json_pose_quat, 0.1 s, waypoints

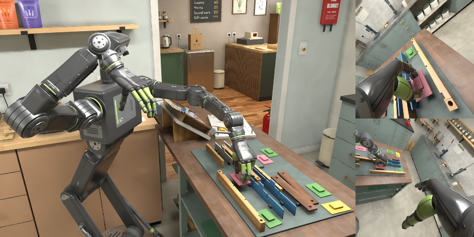R 360 -300 396, 0 1 -100, 100 0 0, 96, tips 15 -12 123, 21 106 124, 4 106 125, -13 107 122, -28 104 102. L 647 -31 63, 0 0 -100, -67 74 0, 35, tips 15 -20 125, 23 -70 126, 7 -71 125, -10 -42 56, -22 -42 51. Base. Camera 824 -1006 687, -39 85 -36, 91 41 -3
{"right": {"position": [0.360, -0.300, 0.396], "rotation": [0.003, -0.707, -0.707, -0.001], "gripper": 0.096, "thumb": [0.015, -0.012, 0.123], "index": [0.021, 0.106, 0.124], "middle": [0.004, 0.106, 0.125], "ring": [-0.013, 0.107, 0.122], "little": [-0.028, 0.104, 0.102]}, "left": {"position": [0.647, -0.031, 0.063], "rotation": [0.000, 0.361, -0.933, 0.000], "gripper": 0.035, "thumb": [0.015, -0.020, 0.125], "index": [0.023, -0.070, 0.126], "middle": [0.007, -0.071, 0.125], "ring": [-0.010, -0.042, 0.056], "little": [-0.022, -0.042, 0.051]}, "base": [0.000, 0.000, 0.000]}

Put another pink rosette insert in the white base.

{"right": {"rotation": [0.001, -0.707, -0.707, 0.000]}, "left": {"position": [0.636, -0.004, 0.092], "rotation": [-0.001, 0.359, -0.933, -0.001], "gripper": 0.021, "thumb": [0.016, -0.035, 0.122], "index": [0.023, -0.063, 0.124], "middle": [0.006, -0.063, 0.123], "ring": [-0.011, -0.043, 0.056]}, "base": [0.000, 0.000, -0.001]}
